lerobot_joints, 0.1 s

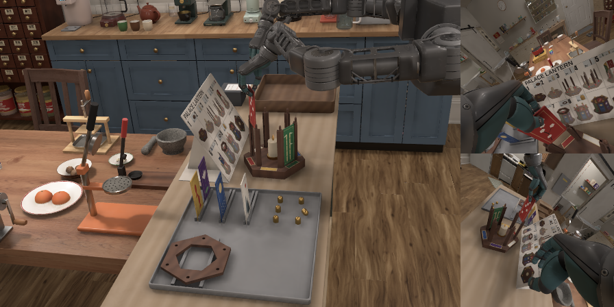R joints 70 68 -68 79 -68 69 124, 574 -410 295, 0 0 -100, 50 87 0, 28, tips 15 26 124, 24 68 125, 6 69 125, -10 41 66. L joints 86 4 -89 80 47 -87 88, 596 -89 311, 4 -2 -100, -98 -19 -4, 0, tips 15 -39 124, 21 -54 125, 3 -52 125, -13 -49 121. Torso joints 513. Base. Camera 435 1578 988, 13 -87 -48, -99 -11 -7
{"right_j1.pos": 69.7, "right_j2.pos": 67.9, "right_j3.pos": -68.1, "right_j4.pos": 79.3, "right_j5.pos": -68.3, "right_j6.pos": 68.6, "right_j7.pos": 124.3, "right_grip.pos": 29, "right_thumb_x.pos": 15.4, "right_thumb_y.pos": 25.8, "right_thumb_z.pos": 123.9, "right_index_x.pos": 24.1, "right_index_y.pos": 68.3, "right_index_z.pos": 125.3, "right_middle_x.pos": 6.0, "right_middle_y.pos": 68.7, "right_middle_z.pos": 125.3, "right_ring_x.pos": -9.9, "right_ring_y.pos": 40.5, "right_ring_z.pos": 65.7, "left_j1.pos": 85.9, "left_j2.pos": 4.3, "left_j3.pos": -88.8, "left_j4.pos": 79.8, "left_j5.pos": 46.9, "left_j6.pos": -86.6, "left_j7.pos": 88.4, "left_grip.pos": 0, "left_thumb_x.pos": 15.1, "left_thumb_y.pos": -39.5, "left_thumb_z.pos": 123.9, "left_index_x.pos": 20.6, "left_index_y.pos": -53.6, "left_index_z.pos": 124.7, "left_middle_x.pos": 3.3, "left_middle_y.pos": -51.6, "left_middle_z.pos": 125.3, "left_ring_x.pos": -12.5, "left_ring_y.pos": -49.2, "left_ring_z.pos": 121.4, "t1.pos": 513.0, "forward.pos": 0.0, "left.pos": 0.0, "turn_left.pos": 0.0}

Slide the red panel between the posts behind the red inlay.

{"right_j1.pos": 69.8, "right_j2.pos": 67.9, "right_j3.pos": -68.1, "right_j4.pos": 79.3, "right_j5.pos": -68.3, "right_j6.pos": 68.6, "right_j7.pos": 124.3, "right_grip.pos": 28, "right_thumb_x.pos": 15.4, "right_thumb_y.pos": 25.4, "right_thumb_z.pos": 124.0, "right_index_x.pos": 24.1, "right_index_y.pos": 68.3, "right_index_z.pos": 125.2, "right_middle_x.pos": 6.1, "right_middle_y.pos": 68.2, "right_middle_z.pos": 124.5, "right_ring_x.pos": -9.9, "right_ring_y.pos": 40.2, "right_ring_z.pos": 65.4, "left_j1.pos": 85.3, "left_j2.pos": 4.1, "left_j3.pos": -89.2, "left_j4.pos": 79.4, "left_j5.pos": 46.4, "left_j6.pos": -86.3, "left_j7.pos": 88.5, "left_grip.pos": 0, "left_thumb_x.pos": 14.7, "left_thumb_y.pos": -52.5, "left_thumb_z.pos": 118.9, "left_index_x.pos": 20.4, "left_index_y.pos": -46.7, "left_index_z.pos": 122.0, "left_middle_x.pos": 3.6, "left_middle_y.pos": -48.6, "left_middle_z.pos": 124.1, "left_ring_x.pos": -12.2, "left_ring_y.pos": -47.7, "left_ring_z.pos": 120.7, "t1.pos": 512.9, "forward.pos": 0.0, "left.pos": -0.2, "turn_left.pos": 0.0}
